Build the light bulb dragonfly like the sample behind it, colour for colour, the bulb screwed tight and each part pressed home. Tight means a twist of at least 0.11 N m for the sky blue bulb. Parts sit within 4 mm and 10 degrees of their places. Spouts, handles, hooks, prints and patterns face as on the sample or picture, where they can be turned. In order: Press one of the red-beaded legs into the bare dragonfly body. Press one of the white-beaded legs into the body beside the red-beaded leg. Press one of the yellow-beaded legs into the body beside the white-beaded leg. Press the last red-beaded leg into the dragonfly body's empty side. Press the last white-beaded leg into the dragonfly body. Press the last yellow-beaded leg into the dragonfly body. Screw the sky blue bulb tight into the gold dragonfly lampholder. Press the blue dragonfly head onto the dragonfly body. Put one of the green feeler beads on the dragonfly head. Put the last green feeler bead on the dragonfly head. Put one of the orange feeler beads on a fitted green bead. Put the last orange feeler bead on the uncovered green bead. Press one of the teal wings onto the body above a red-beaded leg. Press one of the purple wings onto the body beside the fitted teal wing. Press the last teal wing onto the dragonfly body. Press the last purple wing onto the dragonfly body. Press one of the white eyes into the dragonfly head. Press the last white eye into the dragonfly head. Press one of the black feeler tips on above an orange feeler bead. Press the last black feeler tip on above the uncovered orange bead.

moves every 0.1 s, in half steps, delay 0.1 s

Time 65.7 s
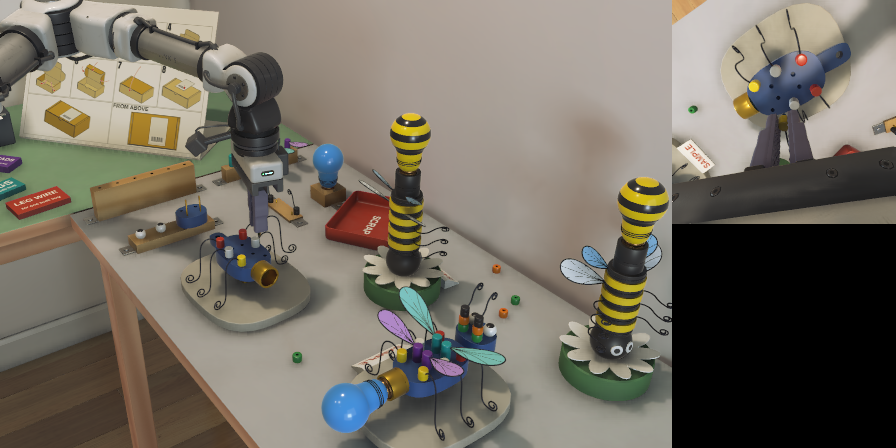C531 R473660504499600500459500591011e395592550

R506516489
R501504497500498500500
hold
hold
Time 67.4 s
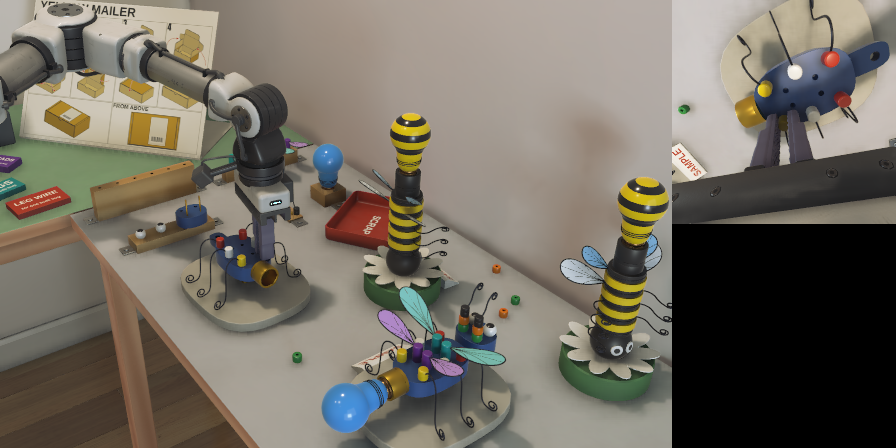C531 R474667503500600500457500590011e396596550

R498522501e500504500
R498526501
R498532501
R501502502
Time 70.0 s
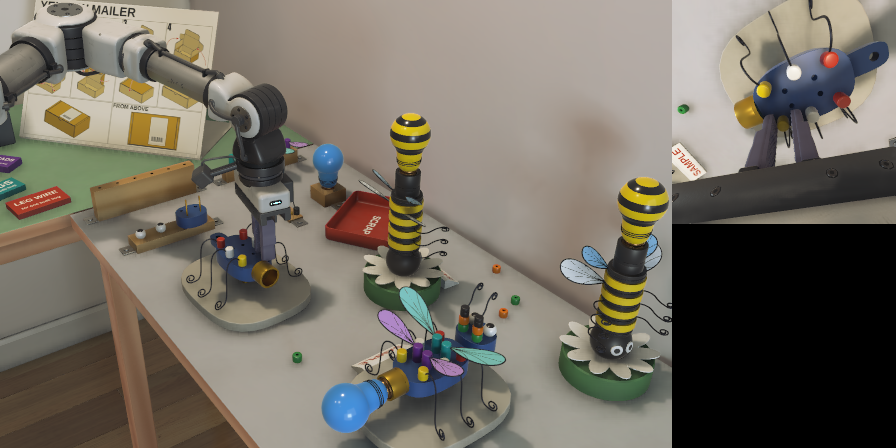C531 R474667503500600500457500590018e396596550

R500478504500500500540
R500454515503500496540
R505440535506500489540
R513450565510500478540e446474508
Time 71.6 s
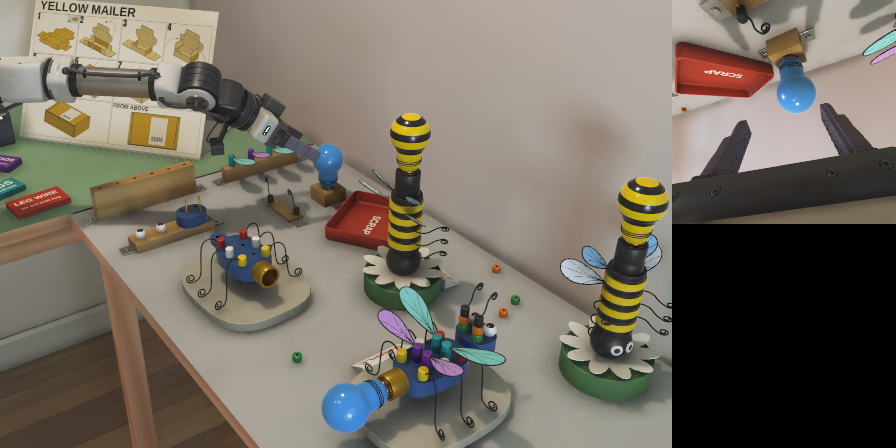C531 R490656576577556531463500593080e354618549

R504530522504500489500
R502514508
hold
hold
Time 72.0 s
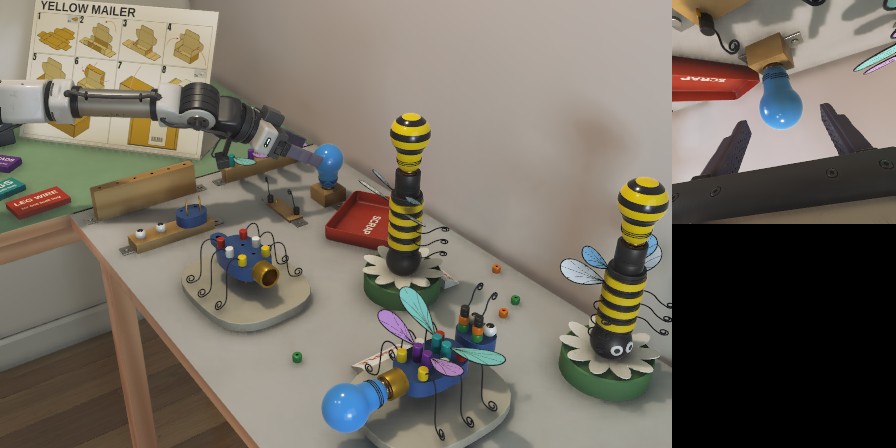C531 R490660579580552532463500593080e354623548

R519510502
R538520506500498500500
R541522507
R531520510
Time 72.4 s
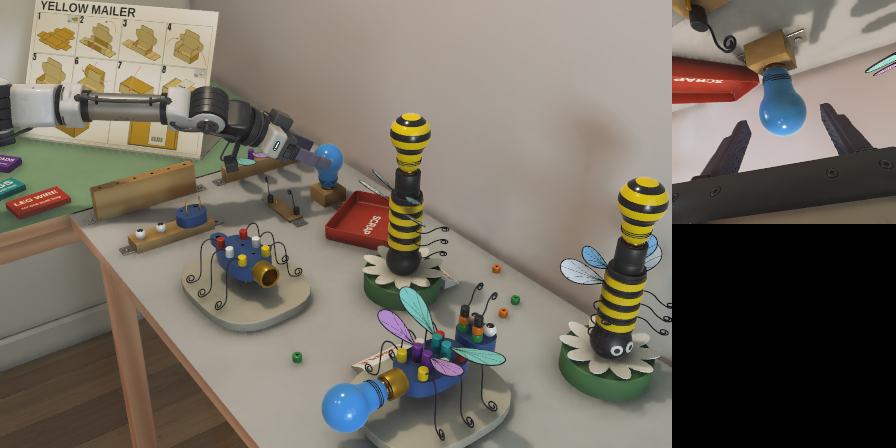C531 R496663580579552532462500593080e360626549

R523514511
R519514509
R516512506
R511508504
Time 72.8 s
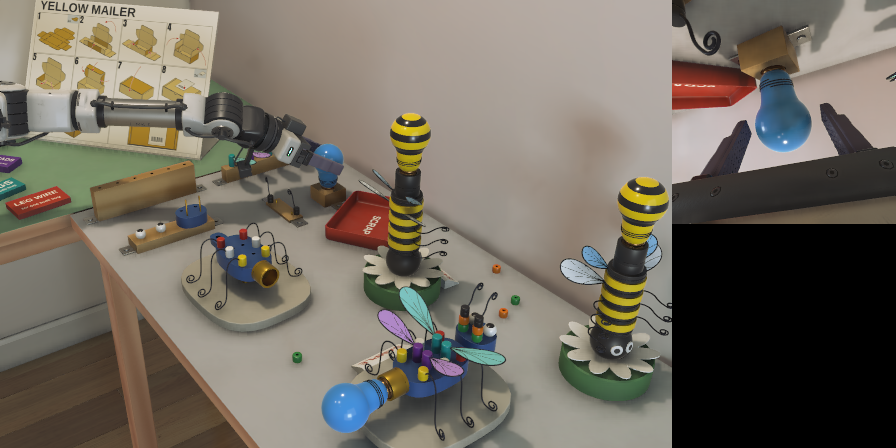C531 R501666582579552532462500593080e364627549

R505504502
hold
R500500500
R500498500500500500497
R500498500500500500497
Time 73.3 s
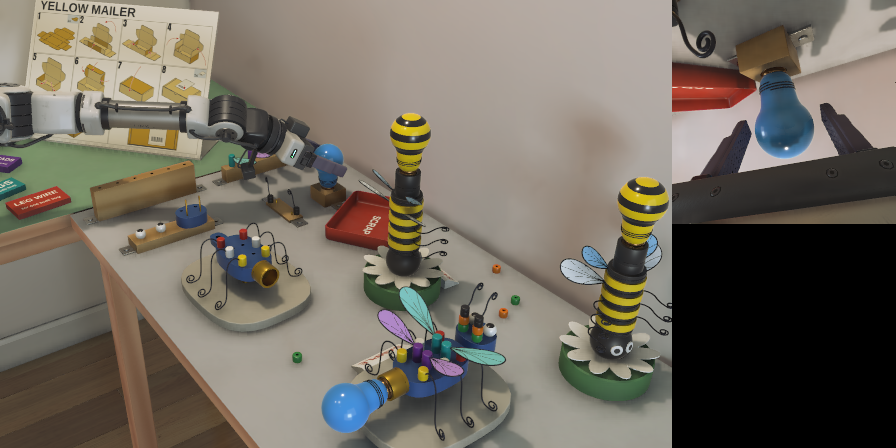C531 R501666582579552532462500593080e365627549

R500500500500500500497
R500500500500500500497
R500500500500500500497
R500500500500500500497
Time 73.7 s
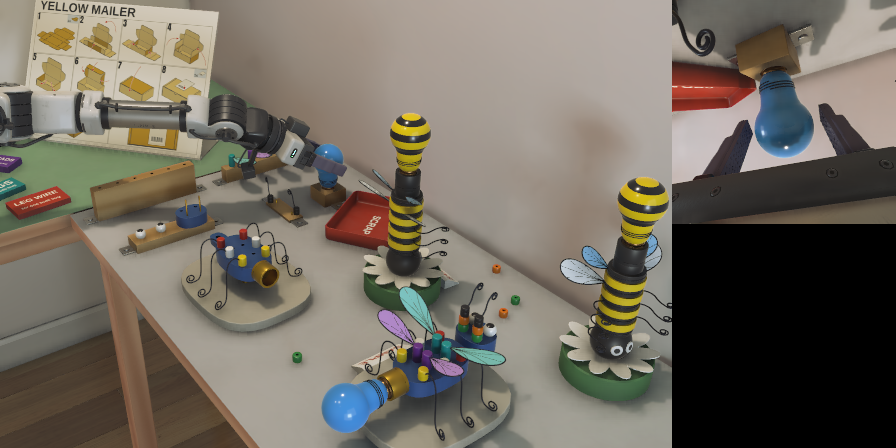C531 R501666582579552532462500593077e365627549

hold
R500500500500500500497
hold
R500500500500500500497
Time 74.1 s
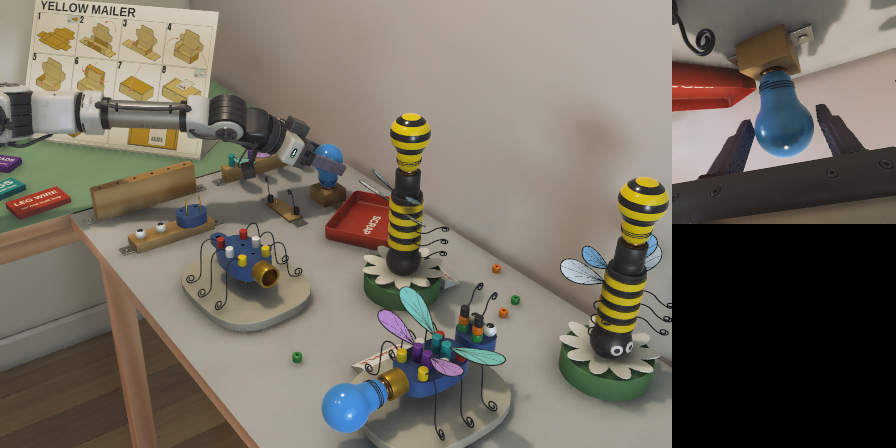C531 R501666582579552532462500593071e365627549

hold
R500500500500500500497
hold
R500500500500500500497
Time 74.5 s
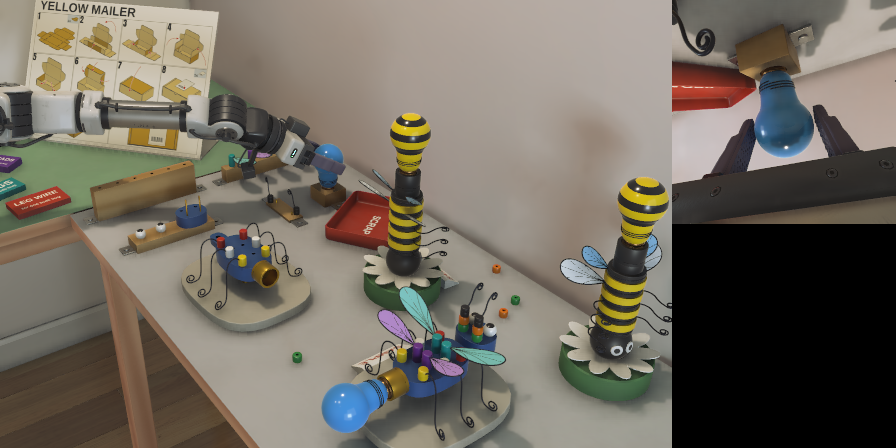C531 R501666582579552532462500593065e365627549

hold
R500500500500500500497
hold
R500500500500500500497
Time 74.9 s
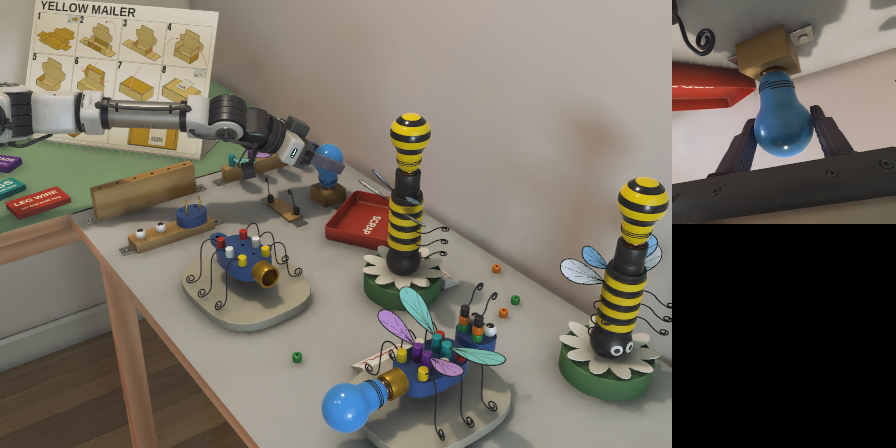C531 R501666582579552532462500593058e365627549

hold
R500500500500500500497
hold
R500500500500500500497
R500500500500500500497
R500500500500500500497
R500500500500500500497
R500500500500500500497
R500500500500500500497
R500498500500500500497
R500490500500500500497
R500474500500500500497e498474505
R497448495499502503497
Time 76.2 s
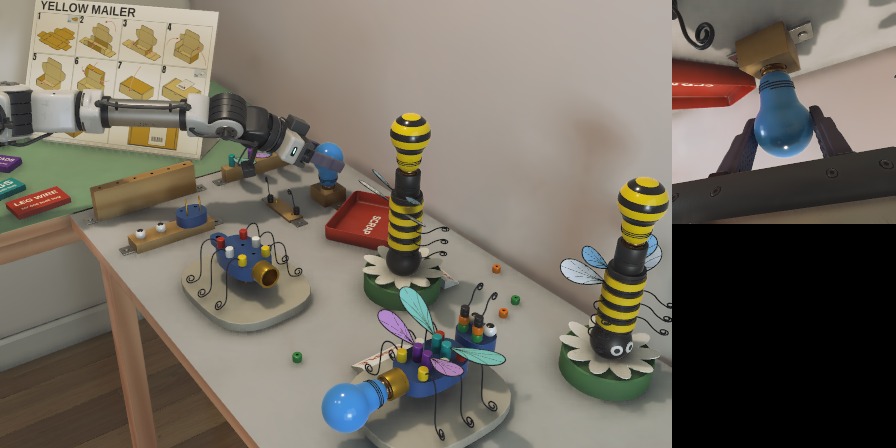C531 R501664582579552532462500593057e365625550

R496424486498506505497
R489416459494514516497
R482420429490524527497
R475446399489534538497
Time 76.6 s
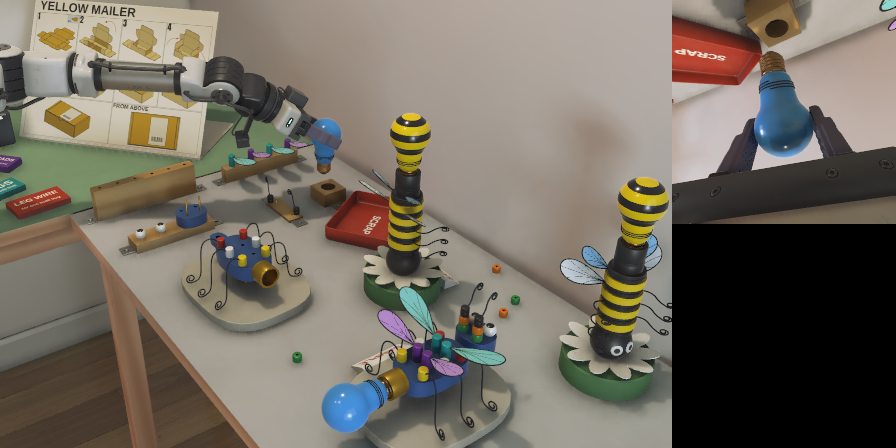C531 R499648574576561523471500596057e364605552

R469474382490540544500
R469496373492542548500e530432497
R469504373495542551500e547442496
R474506373500544551500e565448494
